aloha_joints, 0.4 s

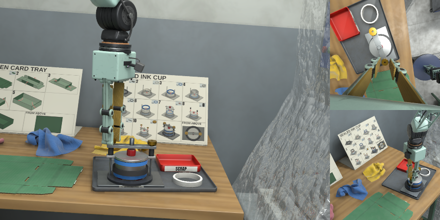R joints 38 39 102 -1 38 -107, 641 -473 145, -1 -1 -100, -94 34 0, 35. Torso joints 143. Camera -554 -596 451, 98 -2 -18, -1 -100 7
[0.655, 0.686, 1.787, -0.012, 0.669, -1.866, 0.20, 0.143]

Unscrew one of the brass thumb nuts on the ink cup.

[0.655, 0.688, 1.783, -0.010, 0.675, -1.208, 0.20, 0.143]
